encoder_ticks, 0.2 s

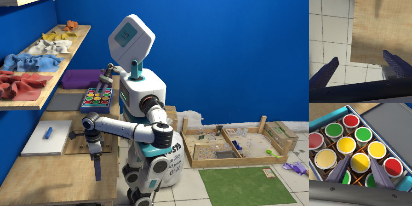R joints 120 137 -105 92 -76 84 -70, 210 -614 64, 53 28 -80, 46 -89 0, 60. L joints 131 72 -124 117 -77 90 -139, 380 350 162, 0 0 -100, 0 -100 0, 128. Torso joints 389. Base. Camera 462 1201 956, -35 -81 -47, -93 37 5
3408,3606,854,3096,1180,3002,1248,60,3540,2871,637,3378,1170,3070,466,128,389,0,0,2048

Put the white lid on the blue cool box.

3398,3602,872,3102,1187,3011,1258,60,3540,2871,637,3378,1170,3070,466,128,389,0,0,2048
